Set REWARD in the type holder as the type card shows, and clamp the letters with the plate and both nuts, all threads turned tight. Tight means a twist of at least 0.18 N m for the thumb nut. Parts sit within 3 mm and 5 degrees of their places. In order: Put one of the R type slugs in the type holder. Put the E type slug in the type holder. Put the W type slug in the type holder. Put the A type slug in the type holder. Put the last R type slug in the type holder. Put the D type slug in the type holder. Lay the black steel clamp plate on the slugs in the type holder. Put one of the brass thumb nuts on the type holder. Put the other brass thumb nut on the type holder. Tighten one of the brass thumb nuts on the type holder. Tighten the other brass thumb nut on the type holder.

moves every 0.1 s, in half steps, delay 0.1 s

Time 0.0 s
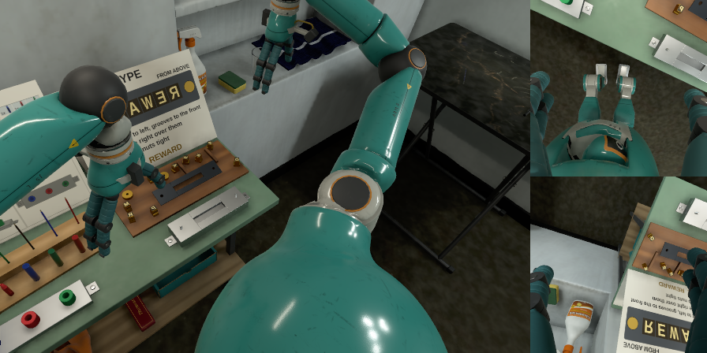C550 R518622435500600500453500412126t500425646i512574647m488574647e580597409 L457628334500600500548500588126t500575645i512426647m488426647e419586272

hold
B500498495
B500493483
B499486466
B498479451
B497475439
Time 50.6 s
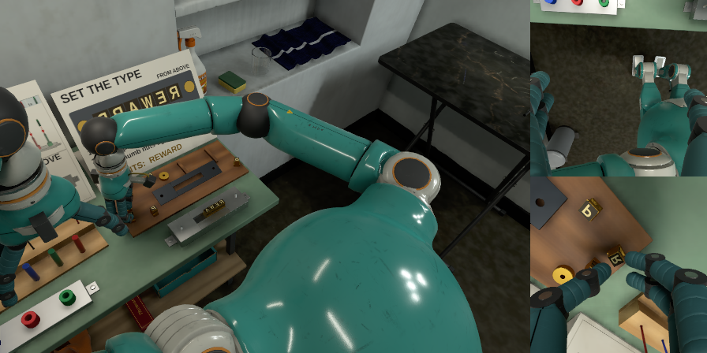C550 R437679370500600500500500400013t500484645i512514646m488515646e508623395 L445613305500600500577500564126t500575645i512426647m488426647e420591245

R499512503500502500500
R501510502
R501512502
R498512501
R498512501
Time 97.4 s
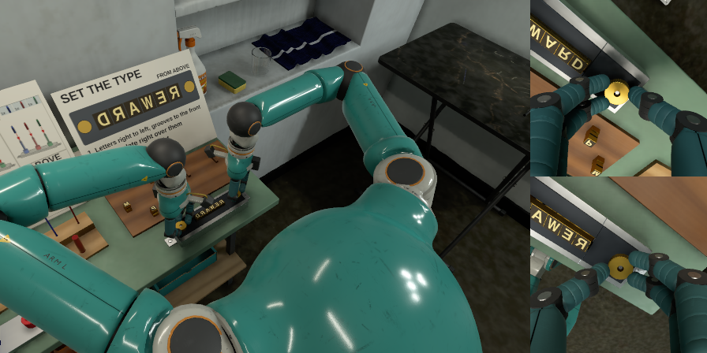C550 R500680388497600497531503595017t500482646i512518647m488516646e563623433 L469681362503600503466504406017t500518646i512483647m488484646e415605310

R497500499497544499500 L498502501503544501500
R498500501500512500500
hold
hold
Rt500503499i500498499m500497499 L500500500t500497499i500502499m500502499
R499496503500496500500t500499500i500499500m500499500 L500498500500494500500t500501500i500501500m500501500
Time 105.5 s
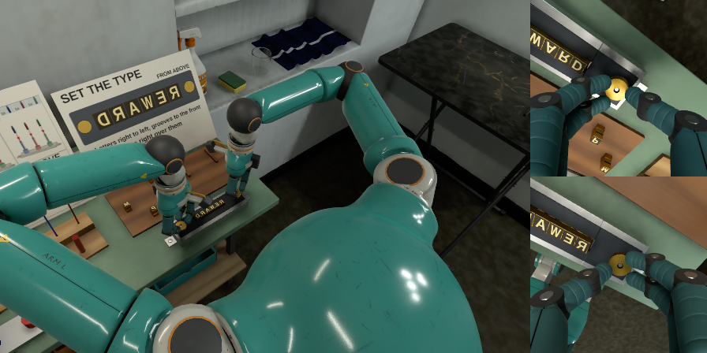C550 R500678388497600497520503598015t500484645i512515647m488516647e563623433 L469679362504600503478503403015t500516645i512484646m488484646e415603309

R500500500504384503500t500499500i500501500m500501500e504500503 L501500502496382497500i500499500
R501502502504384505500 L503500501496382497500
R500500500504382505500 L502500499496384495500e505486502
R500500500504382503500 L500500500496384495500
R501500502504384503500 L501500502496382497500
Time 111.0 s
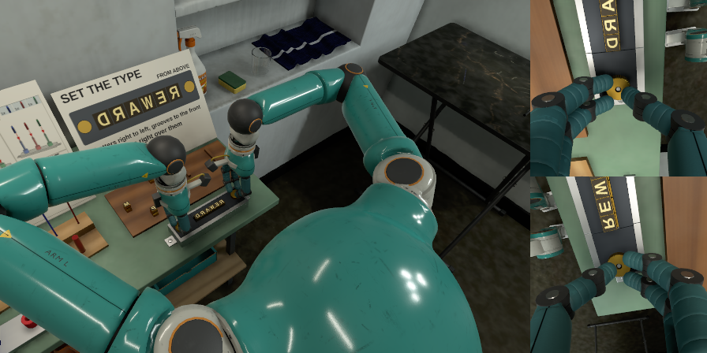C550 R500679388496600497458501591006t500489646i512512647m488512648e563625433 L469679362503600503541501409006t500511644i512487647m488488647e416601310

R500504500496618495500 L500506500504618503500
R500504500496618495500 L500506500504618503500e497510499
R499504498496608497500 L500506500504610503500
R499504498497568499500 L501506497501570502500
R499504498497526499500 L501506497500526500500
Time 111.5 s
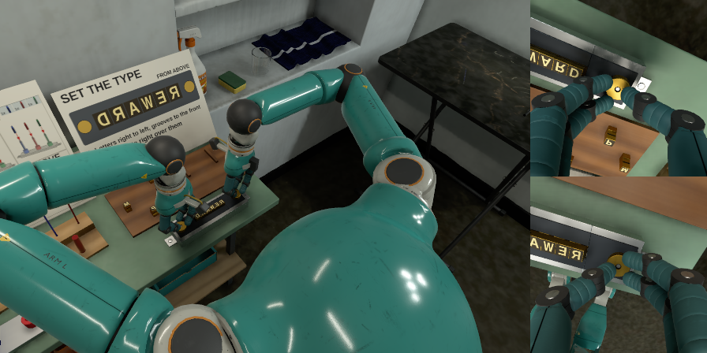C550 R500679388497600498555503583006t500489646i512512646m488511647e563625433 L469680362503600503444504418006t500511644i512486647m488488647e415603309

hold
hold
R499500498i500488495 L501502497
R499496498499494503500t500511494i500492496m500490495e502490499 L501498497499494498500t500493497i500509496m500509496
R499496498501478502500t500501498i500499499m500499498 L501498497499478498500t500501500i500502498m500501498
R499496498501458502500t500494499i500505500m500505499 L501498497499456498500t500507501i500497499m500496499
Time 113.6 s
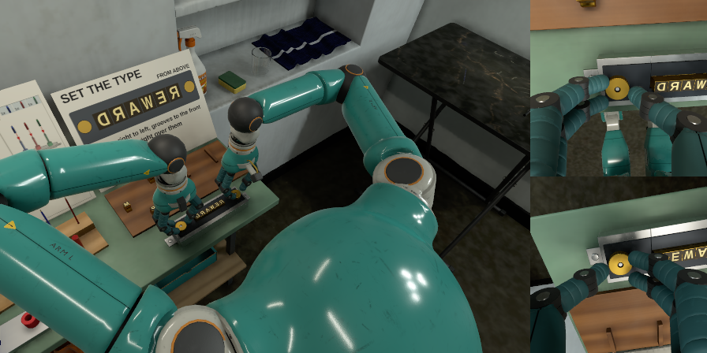C550 R501678389497600497424496435018t500482645i512517647m488517647e564626433 L470679362503600502577496564018t500518646i512483646m488483646e418596310

R500500500504382505500 L500500500496384497500
R500500500504382503500 L499500498496382497500e507486501
R498500501504384503500e495496498 L498500501496382497500
R498500501504384505500 L498500501496384497500
R500500500504382505500 L500500500496384495500e507484501
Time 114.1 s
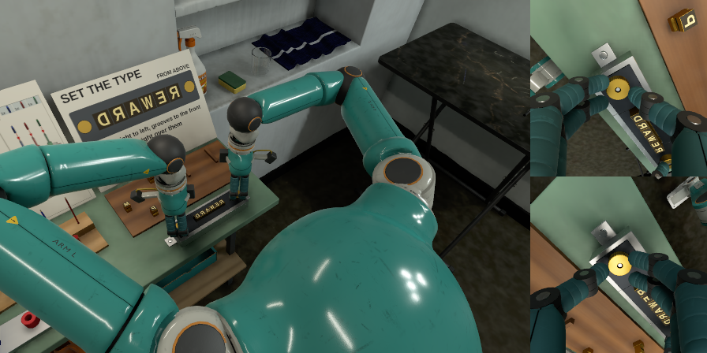C550 R500678389497600497522498403018t500482645i512517647m488517647e563627433 L469679362503600503479498598018t500518646i512483646m488483646e420592310

R499500498504382503500 L500500500496382495500
R499500498504384503500 L499500498496382497500
R499502498504384505500 L499502498496384497500e506484499
R500502500504382505500 L500502500496384495500
R500502500504382505500e500498500 L500502500496382495500e510482502
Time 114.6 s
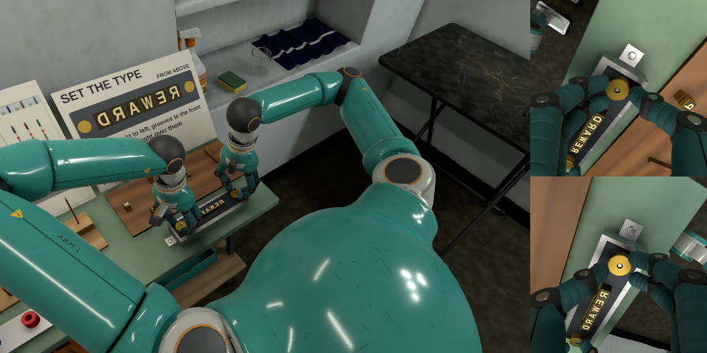C550 R500678388497600497597502474018t500482645i512517647m488517647e563628433 L469679362503600503404502527018t500518646i512483646m488483646e422588311

R500504500504392503500 L502504499496392497500
R502502499503432501500 L501502497499432498500
R500502500501474502500 L499500498500474500500
hold
R500500500500500500500
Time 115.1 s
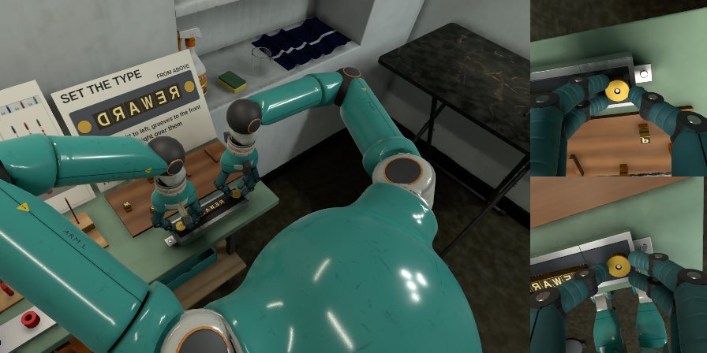C550 R500679388497600497588504546018t500482645i512517647m488517647e563628433 L469680362503600503411504455018t500518646i512483646m488483646e423585311

Rt500504500i500496500m500496500 Lt500495500i500504500m500504500
R500500500500502500500t500505500i500495500m500495500 L501502502499502498500i500505500
R500500500500506500500t500505500i500495500 L500504504499506498500t500495500m500504500
R500500500499520498500t500505500i500495500m500495500 L501502502500518500500t500500499i500505500m500505500
R500500500499538498500t500505500i500495500m500495500 L501502502503538501500t500500499i500499500m500505500
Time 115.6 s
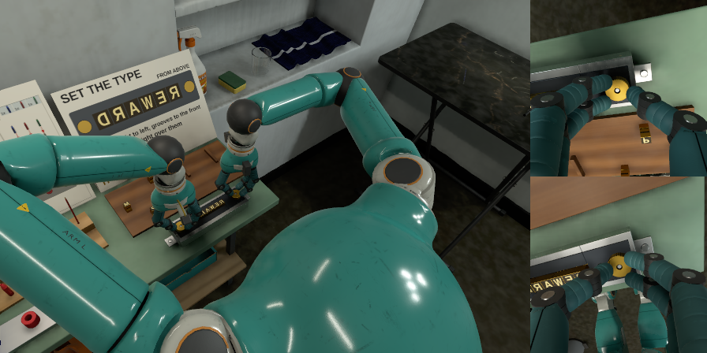C550 R500679388497600498590504543010t500487646i512513647m488513647e563628433 L469680362504600502409504458013t500516646i512486647m488486647e423586311

R500502500496570497500t500505500i500494500m500495500 L499504503503572501500i500499500m500505500e496510500
R500502500496600497500t500505500i500500499m500500499 L498504501504602503500m500505500
R498502501496614497500t500506497i500495497m500495497e503496501 L500504500504616505500m500505500
R498504501496618495500t500512494i500490495m500490495 L499504498504618505500t500494498i500506498m500504498
R501502502496620495500t500516491i500485494m500485494 L499504498503620505500
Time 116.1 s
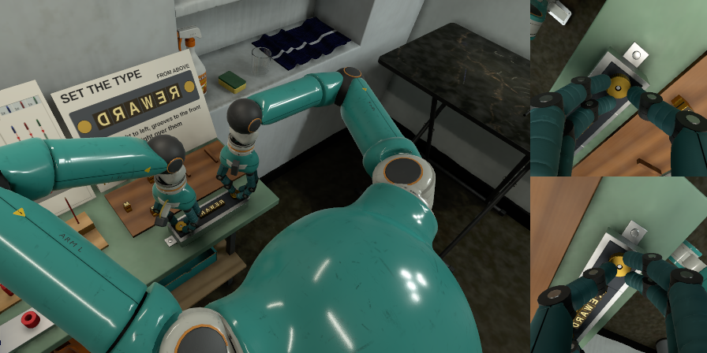C550 R500679388496600497594502466006t500490646i512512647m488513647e563628433 L469680363504600503406503535012t500517645i512484647m488491647e422589311

R501502502496618495500 L497504499503620505500t500494498i500507498m500503498e495516503
R501502502496618495500 L496504500504618505500t500495498i500507498m500504498
R501502502496618495500t500515492e503494501 L496504500504618505500t500495498m500505497
R500502500496618495500 L496504500504620505500i500508497m500506497e492514497
R500502500496618495500 L495504503504620505500t500495498i500509497m500507497
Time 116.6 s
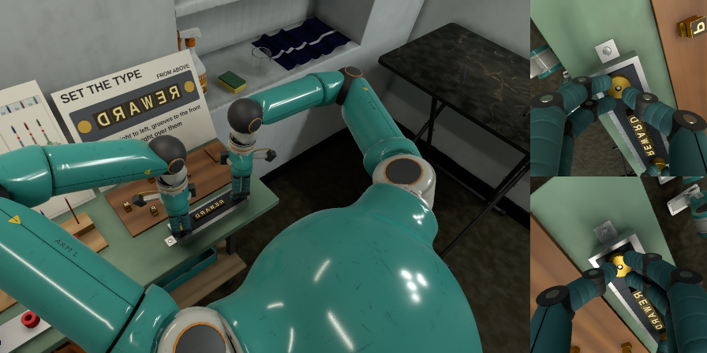C550 R500679389497600497513498401006t500490645i512513648m488514648e563627433 L470680362504600502488498599007t500512644i512486647m488490646e420593311

R500502500496618495500 L495504503504618505500t500494498e496512500
R500502500496616495500 L495504504504618505500t500493497i500510497m500508497
R500502500496616495500 L496504506506620504500t500492497
R500502500496618495500 L496504506506620504500t500492496i500511496m500509496e496512500
R500502500496618497500 L498504505506618504500t500491496m500510496
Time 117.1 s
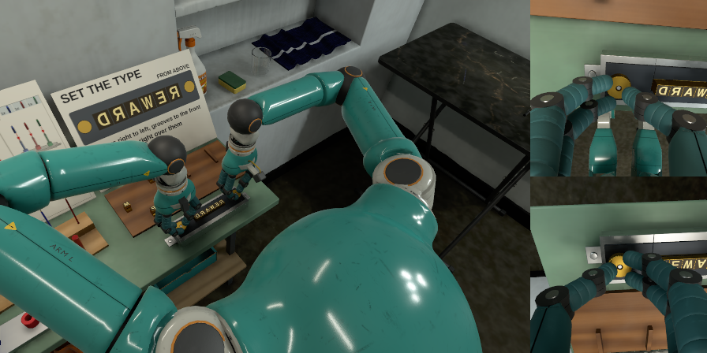C550 R501679388497600497418496442006t500490645i512512648m488513647e563627433 L470680362504600502582496557006t500512644i512486646m488491646e418597311

R501502502496618497500 L499504507505620502500t500490495i500512496
R501502502496618495500e500496500 L501504506505620502500t500489495m500511496e496514500
R501502502496618495500 L501504506505620502500
R501502502496618495500 L503504505505620502500i500512495e496512500
R501502502496618495500 L504506505505618502500
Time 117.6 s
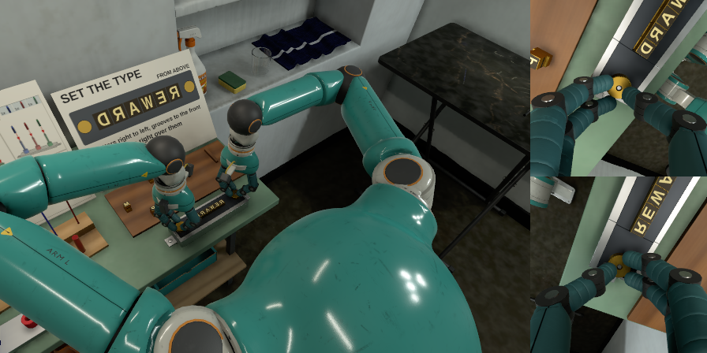C550 R500679388497600497411498546006t500490645i512512648m488513647e563626433 L469680362503600501588498453006t500512644i512487647m488491646e417599310

R501502502496618495500 L504506505505618502500e496510500
R503502501496618495500 L504506503505620502500
R502502499496618495500 L505506502505620502500e498508501
R502502499496618495500 L504506500505620502500
R502502499496616495500e497494499 L504506500504620503500
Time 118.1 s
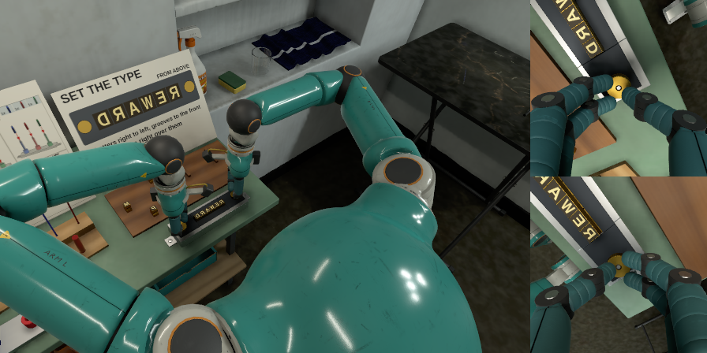C550 R500679388497600498500502600006t500489646i512511647m488512647e563626433 L469680362503600502500502400006t500512644i512487647m488491646e416602310

R502502499496610497500 L504506500504612503500
R502502499497570499500 L504506498503572501500
R502502499497526499500
L503506496499506498500
hold
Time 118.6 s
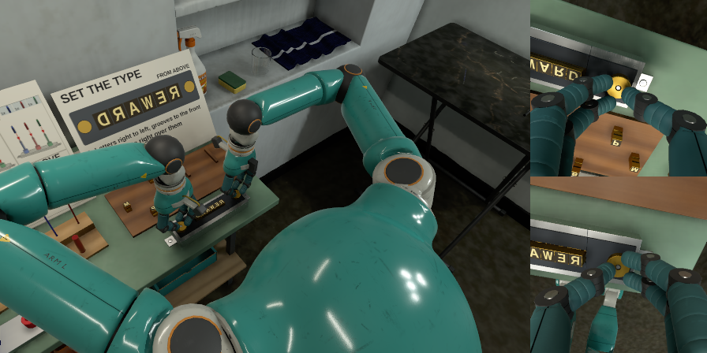C550 R500679388497600498560504580006t500488646i512511647m488512647e563626433 L469680363503600503441504420006t500511643i512486647m488491647e415604310

hold
R501498497i500487494 L503502496m500511495
R501494497498494501500t500512494i500492496m500491496 L503498496500496500500t500494497i500509496m500507496
R501494497498478501500t500502498i500500499m500499499 L503498496499480498500t500501500i500502498m500499498
R501494497501456502500t500494500i500505500m500504500 L505498496499460498500t500506502i500497500m500493500e502492499
R501494497504424503500t500493500i500506500m500505500 L505498496498426496500t500507502i500496500m500492500
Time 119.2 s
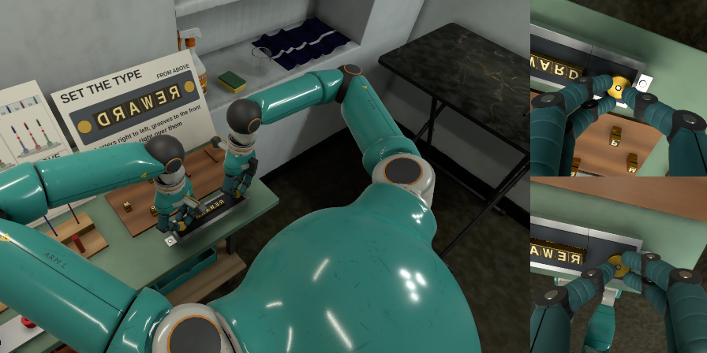C550 R500679388497600497554504584006t500488645i512511647m488512647e563626433 L469680363504600502445504416006t500512643i512486647m488490646e415604310

R502498499504398505500i500506500m500506500 L504498498496398497500m500492501e505484502
R500502500502386504500i500503500m500503500 L500500500496386497500t500503501m500497501
R501500502502384504500t500499500 L501500502496384497500m500499500
R500500500504382503500e503498501 L500500500496382495500e504490498
R500500500504382505500 L500500500496382495500m500501500
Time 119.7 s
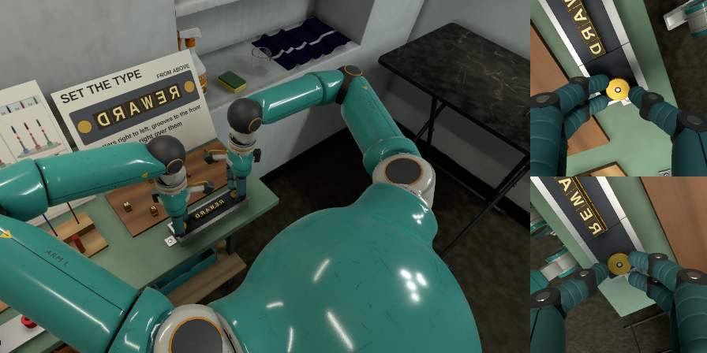C550 R501678388497600497468502595018t500482645i512517647m488517646e563627433 L469679362503600503531501405019t500518646i512483647m488482647e416601310

R500500500504384505500 L501500502496384497500
R501500502504384503500 L503500501496384497500e506486504
R501500502504384503500 L501500502496384497500
R501500502504382503500 L500500500496382495500
R501502502504382505500e503498501 L500502500496382495500e505488502
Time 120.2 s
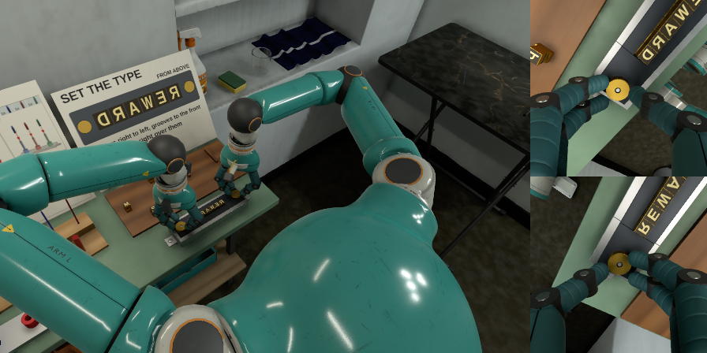C550 R501678388497600497401497516018t500482645i512517647m488517646e563627433 L470679362503600503598497483019t500519646i512483647m488483647e417598310

R498500501504382505500 L498500501496382497500
R500500500504384503500 L499498503496384497500
R500500500504384503500 L500500500496384495500e504488500
R498500501504382503500 L500500500496382495500
R498500501504382505500 L498500501496382497500e508484503
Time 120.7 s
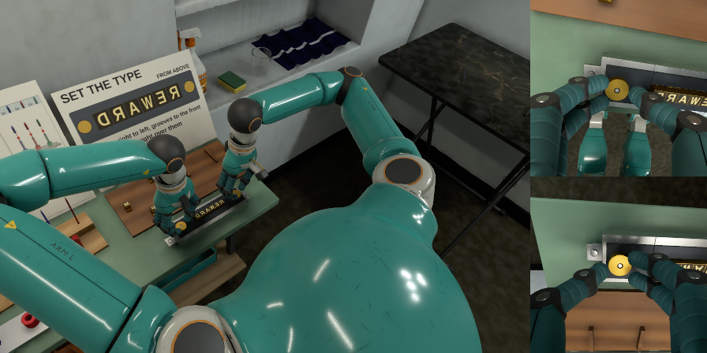C550 R501678388497600497440496420018t500482645i512517647m488517646e563627433 L469680362504600502561496579019t500519646i512483647m488483647e418595310

R498500501502384504500 L498502501496384497500
R500500500504384503500 L498500501496384497500e507484501
R500500500504382505500 L500500500496382495500
R500500500504382505500e500496500 L500500500496382495500e510484502
R500500500504384503500 L499500498496384495500
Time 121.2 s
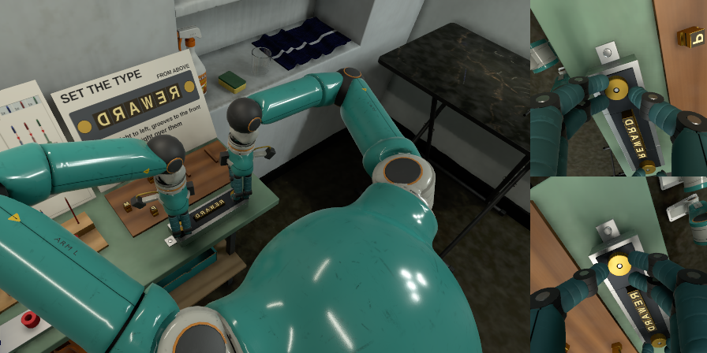C550 R500678388497600497543499410018t500482645i512517647m488517646e563628433 L469680363504600503458499591019t500519646i512483647m488483647e420591311

R499500498504382503500 L499500498496384495500
R497500499503382505500 L499500498494384496500e511482504
R499502498503382505500 L500502500494382496500
R502504499504384505500 L500502500496382497500
R502506499504392503500 L499504498496390497500e510484502
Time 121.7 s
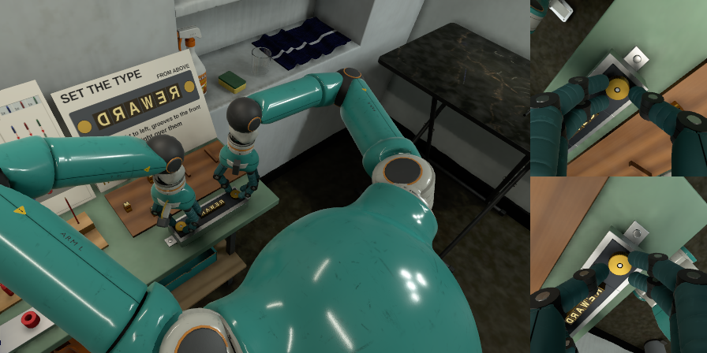C550 R500678388497600497600503496018t500482645i512517647m488517646e563628433 L469680362504600502400504506019t500519646i512483647m488483647e423587311

R499502498503432501500 L500502500497432499500
R500500500501474502500
R498500501 L500500500500496500500
R500500500500500500500
Lt500499500
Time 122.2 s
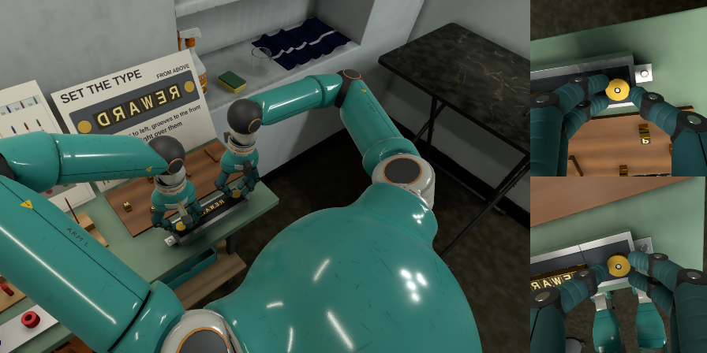C550 R500679388497600497588504547018t500482645i512517647m488517646e563629433 L469680362503600502411504455019t500519646i512483647m488483647e424585312

R500500500t500504500i500495500m500496500 Lt500495500i500504500m500505500
R500500500500504500500t500505500m500495500 L502500499500504500500t500494500i500505500m500506500
R500500500500510500500t500505500i500495500 L502502499500510500500t500499500i500505500
R500500500500522500500t500505500i500494500m500495500 L502502499500522500500t500497499i500501500m500501500
R498502501499538498500t500505500i500494500m500495500e501494502 L500502500503538501500t500492497i500503499m500504498
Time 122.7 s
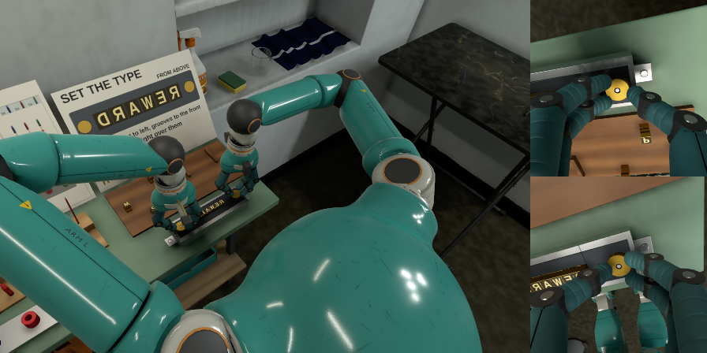C550 R500679388497600497590504544010t500486645i512513647m488513647e563629432 L469680362503600502410504458014t500517647i512485647m488487647e424585312

R498502501496570497500t500505500i500499500m500499500 L500502500503572501500
R498500501496602497500t500501500i500498499m500498499 L500502500504602503500t500492497i500504498e491518500
R500504500496616497500t500509496i500491496m500492496 L500506500504616503500m500504499
R500504500496618495500t500516491i500484493m500484493 L500508500504620503500t500495498i500505498m500505498e492518502
R500506500496620495500t500522487i500479490m500480491 L500508500504620505500t500495498m500505498e495514503
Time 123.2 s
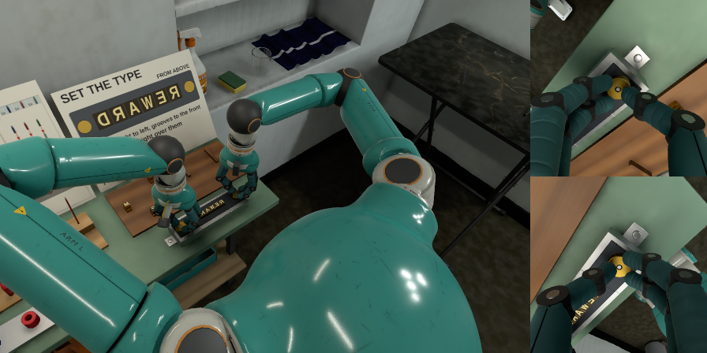C550 R500679388497600498597503474006t500489646i512512647m488513647e563628433 L469680362504600503404503527007t500511644i512486646m488488646e422588311

R500508500496620495500 L500510500504620505500
R500508500496618495500 L498512501504620505500t500493498i500506498m500506498
R501510502496618495500 L498512501503620505500
R501510502496618495500e503500501 L499512503502620504500t500492497i500508498m500508497e494518505
R501510502496616495500e503498501 L499514503504616503500e495516503
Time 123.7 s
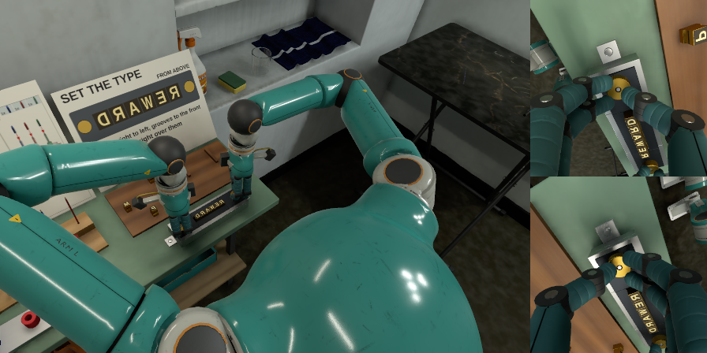C550 R500679388496600498521498402006t500490645i512512647m488513647e563629433 L470680362503600503481498598006t500511644i512487646m488488646e420592311

R501510502496606495500e502502499 L499514503504606503500t500490496i500509497m500509497e493516499
R500510500496592495500e502504499 L499512503504594503500e496514500
R501510502496576497500 L499512503504576503500t500489495i500510497m500510496e496512502
R501510502496564497500 L499512503503564501500e496512502
R499510503496558497500 L499512503503558501500t500487494i500512496m500512496e496512502
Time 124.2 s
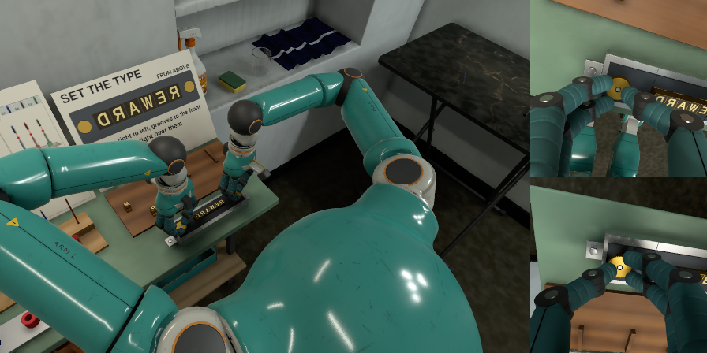C550 R501679388497600498436496424006t500490645i512512648m488514648e563628433 L470680362503600502565496576006t500511644i512486646m488488646e419595311

R499510503496556497500 L500512504503558501500e496510502
R501510502497556499500 L500512504503558501500t500486493i500513495m500513495
R501510502497556499500 L500512504503558501500
R501510502496556497500 L500512504503558501500t500484492i500514494m500514494
R501510502496558497500 L500512504503558501500
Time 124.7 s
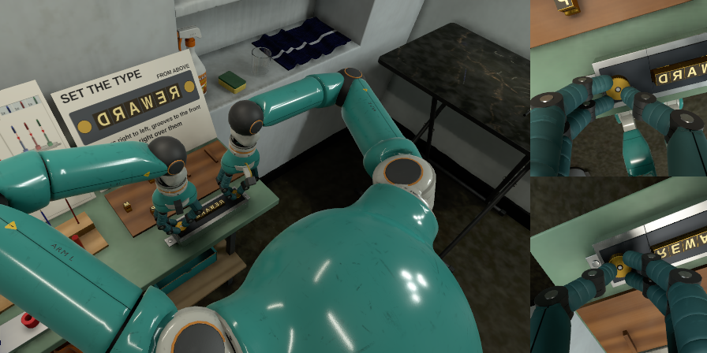C550 R501679388496600498406496466006t500490645i512512648m488514648e563628433 L470680362503600503595496532006t500511644i512486646m488488646e418596311

R501510502496558497500 L502512504502558499500t500483491i500516494m500516494
R501510502496556497500 L502512504503558501500e500508504
R501510502496556497500 L502512504503558501500t500481490i500517493m500517493e499506503
R501510502496556497500 L502512504503556501500e499506503
R501510502498542496500 L502512504502542499500
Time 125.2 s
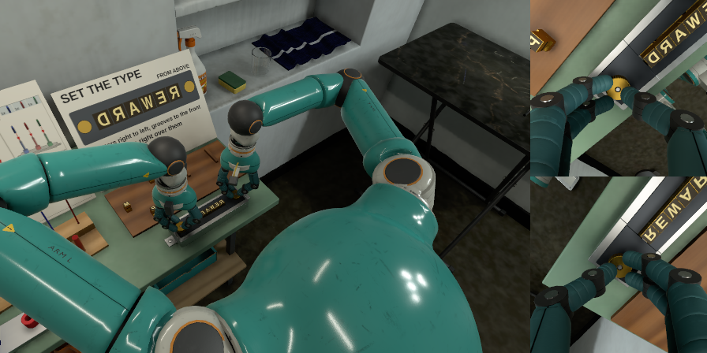C550 R501679388496600497402497518006t500490645i512512648m488514647e563629433 L470680362503600503598498481006t500511644i512486646m488488646e417598310

R502510504499528498500 L502512504500528500500
R502510504499522498500 L502512504500522500500
R502510504499520498500 L502512504500522500500
R503508505499520498500 L502512504502522499500
R504508505499520498500 L502512504502522499500
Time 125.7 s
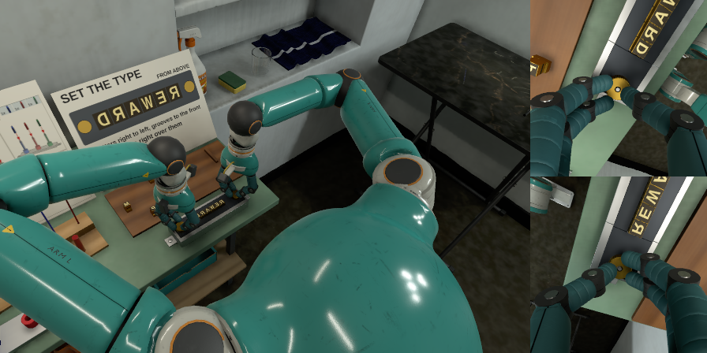C550 R500679387496600498410498543006t500490645i512511648m488514648e563629432 L469680362503600502589498455006t500511644i512486646m488488646e417598310

R504508505499522498500 L504512503502522499500
R504508505499522498500 L504512503500522500500
R504508505499520498500 L504512503500522500500
R501502502500494500500 L501500502500494500500
hold
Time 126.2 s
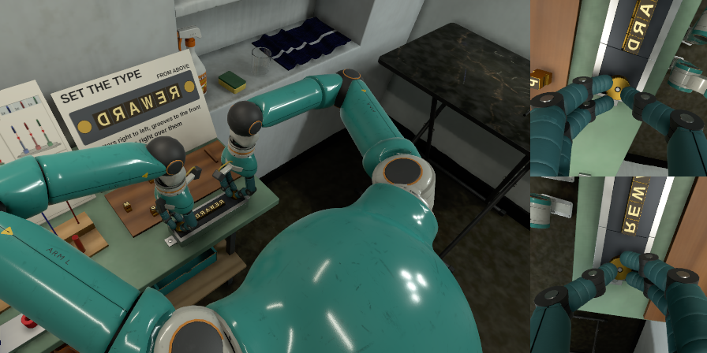C550 R500679387496600497419498558005t500490645i512510647m488515648e563629432 L469680362504600502580498440006t500510644i512486646m488488646e417599310

hold
R502502504
hold
R503504505499506498500 L502504504500506500500
R505510506499520498500 L502510504502522499500
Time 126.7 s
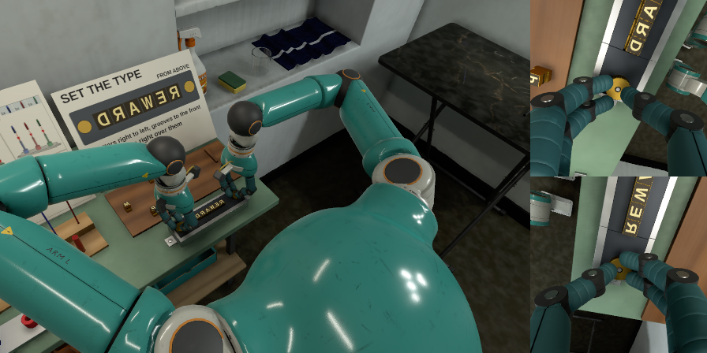C550 R500679387496600497416498555005t500490645i512509647m488514648e563629432 L469680362503600502583498445006t500511644i512487646m488488646e417599310

R506512508498532496500 L503514505503532501500
R506512508498536496500 L503516505503536501500
R507512510498530496500 L503516505500530500500
R507512510 L502514504500516500500
hold
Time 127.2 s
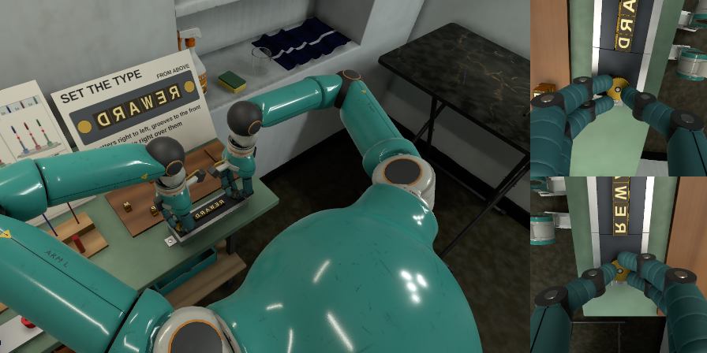C550 R500679387496600497432499573004t500490645i512507647m488515647e563629432 L469680362504600503568499427006t500511644i512486646m488488646e416600310

R507512510501504497500
hold
hold
R509506509t500519490i500488492m500481492 L503508505t500483491i500515493m500515493
R509502509t500504496i500501497m500494496 L503502505t500497497i500503497m500502497e504494503
R509498509t500484501i500517500m500511500 L503500505t500516501i500487500m500486500
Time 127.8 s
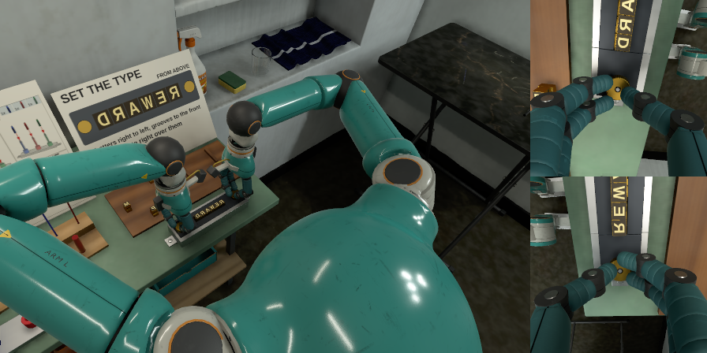C550 R500679387496600497433499574004t500490645i512507647m488515647e563629432 L469680362504600503568500427006t500511644i512486646m488488646e416600310

R509492509t500479501i500523500m500515500 L502494504t500522502i500484501m500481501
R509468509t500475502i500524501m500520501 L503468501t500524502i500479501m500478501
R508444503t500486500i500518500m500513500 L501444493t500514501i500487501m500487501
R535426499t500494500i500508500m500506500 L494426463t500505500i500494500m500494500
R564420499e554442505 L489422434i500498500
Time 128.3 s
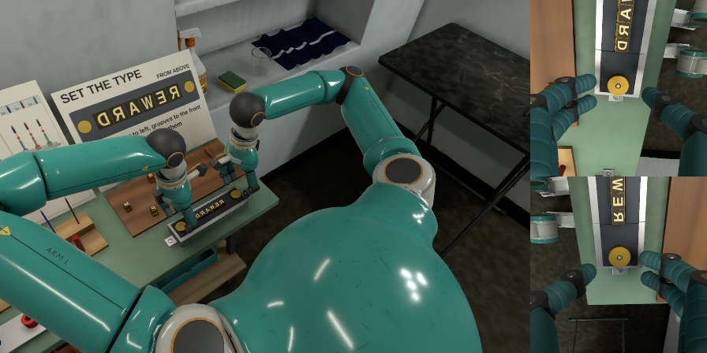C550 R501673389496600497434500575047t500467645i512530646m488532647e564626433 L470674362504600503567500426048t500534646i512469647m488469647e417597308

R570432498 L491434429
R559452498 L493454444
R533478500 L494478469e499484465
L498494490
hold
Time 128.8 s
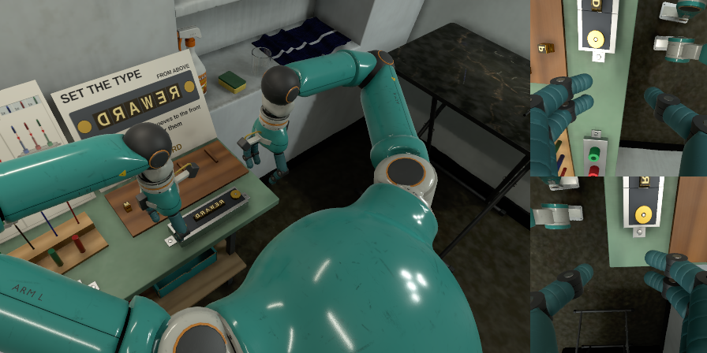C550 R516658388496600498434499575050t500466645i512533646m488533647e576615433 L467659348504600504567500426050t500534646i512467647m488467647e415590291

hold
R500500500
hold
hold
hold
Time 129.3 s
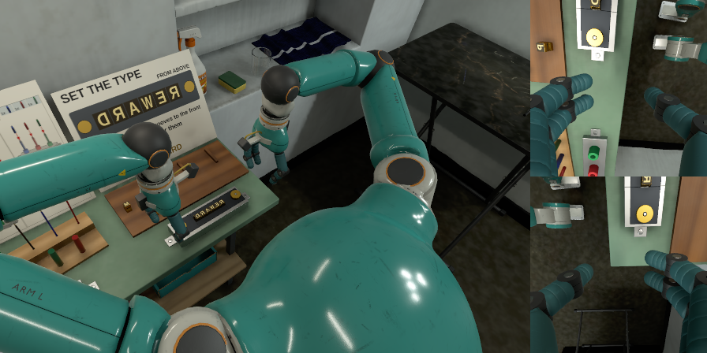C550 R516658388497600497433500575050t500466645i512533646m488533647e576615433 L467659347504600503567500426050t500534646i512467647m488467647e415589291

hold
hold
hold
hold
hold
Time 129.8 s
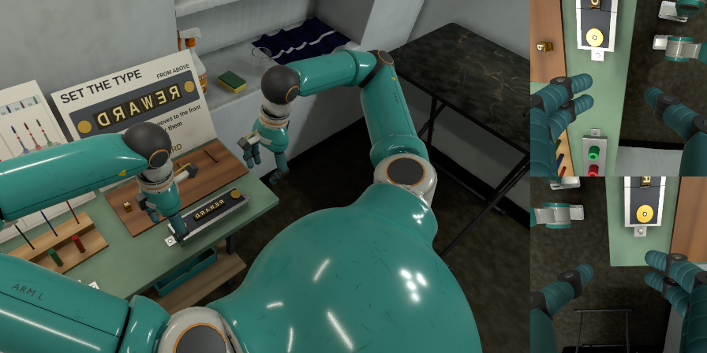C550 R516658388497600497433500575050t500466645i512533646m488533647e576615433 L467659347504600503567500426050t500534646i512467647m488467647e415589291

done
